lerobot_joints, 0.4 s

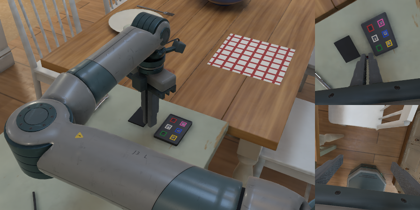R joints 94 -5 -62 58 78 -115 61, 673 80 198, 0 0 -100, 0 -100 0, 128. L joints 98 97 -93 103 90 -95 -12, 392 668 40, 0 0 -100, -30 -95 0, 7. Torso joints 539. Camera -208 339 666, 68 35 -64, 47 -88 2
{"right_j1.pos": 94.4, "right_j2.pos": -4.8, "right_j3.pos": -62.3, "right_j4.pos": 57.7, "right_j5.pos": 78.3, "right_j6.pos": -115.3, "right_j7.pos": 60.9, "right_grip.pos": 100, "left_j1.pos": 98.0, "left_j2.pos": 96.7, "left_j3.pos": -92.5, "left_j4.pos": 102.7, "left_j5.pos": 90.3, "left_j6.pos": -95.5, "left_j7.pos": -11.6, "left_grip.pos": 5, "t1.pos": 538.7}

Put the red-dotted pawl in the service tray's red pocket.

{"right_j1.pos": 94.4, "right_j2.pos": -4.7, "right_j3.pos": -62.2, "right_j4.pos": 57.9, "right_j5.pos": 78.4, "right_j6.pos": -115.4, "right_j7.pos": 61.0, "right_grip.pos": 100, "left_j1.pos": 95.3, "left_j2.pos": 88.2, "left_j3.pos": -93.0, "left_j4.pos": 100.3, "left_j5.pos": 90.7, "left_j6.pos": -92.1, "left_j7.pos": 9.8, "left_grip.pos": 0, "t1.pos": 538.7}
